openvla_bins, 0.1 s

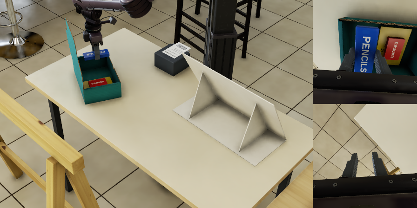R -235 -479 2269, 0 77 64, 13 64 -76, 30. L -260 -217 1998, 0 77 64, 32 61 -73, 39. Base. Camera 1240, 0 -76 -65

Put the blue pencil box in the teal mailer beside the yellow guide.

128 128 128 128 128 128 69 126 130 128 128 128 128 79 128 128 128
